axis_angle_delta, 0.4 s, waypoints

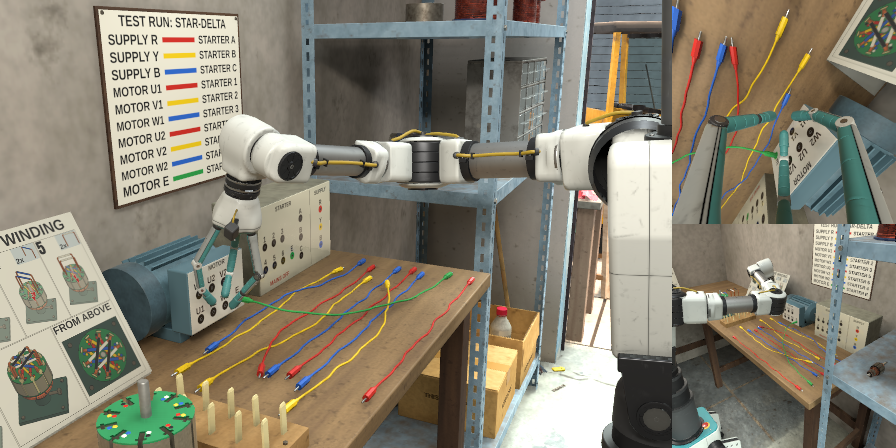R 698 1 100, 26 -4 -97, 96 -8 26, 27, tips 0 -20 199, 17 10 199, -18 10 199. Base. Camera 74 900 533, 40 -88 -27, -91 -41 -1

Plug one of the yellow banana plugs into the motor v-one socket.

position: 1.3 1.5 -4.5; rotation: 0.22 0.00 -0.98 3.2; gripper: 2.7; thumb: 0.0 0.1 -0.1; index: 0.0 0.1 0.1; middle: -0.1 0.0 0.0
base: 0.0 0.0 0.0
